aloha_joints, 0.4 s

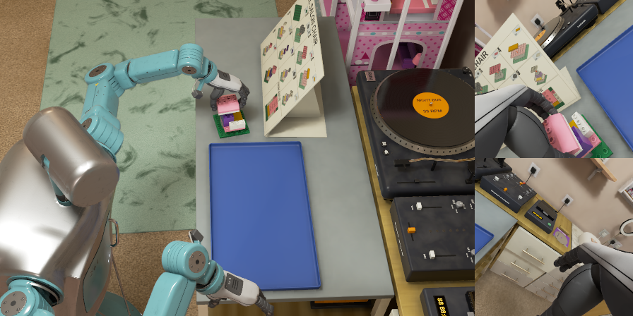R joints 118 37 -73 112 -106 99 -109, 533 -131 250, 0 0 -100, 100 0 0, 96, tips 15 -12 123, 21 106 124, 4 106 125. L joints 147 119 -108 120 65 -83 23, 374 572 110, -1 3 -100, -91 -41 0, 64, tips 15 -6 124, 21 -85 125, 4 -85 124. Torso joints 180. Base. Camera 614 -725 1500, -10 62 -78, 98 18 2
[2.558, 2.085, -1.891, 2.094, 1.133, -1.450, 0.398, 0.67, 0.015, -0.006, 0.124, 0.021, -0.085, 0.125, 0.004, -0.085, 0.124, 2.065, 0.640, -1.274, 1.953, -1.854, 1.730, -1.899, 1.00, 0.015, -0.012, 0.123, 0.021, 0.106, 0.124, 0.004, 0.106, 0.125, 0.180, 0.000, 0.000, 0.000]

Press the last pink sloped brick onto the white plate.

[2.566, 2.019, -1.823, 2.055, 1.191, -1.537, 0.396, 0.95, 0.015, 0.006, 0.124, 0.021, -0.099, 0.126, 0.004, -0.100, 0.125, 2.064, 0.640, -1.274, 1.953, -1.855, 1.730, -1.899, 1.00, 0.015, -0.012, 0.123, 0.021, 0.106, 0.124, 0.004, 0.106, 0.125, 0.180, 0.000, 0.000, 0.000]
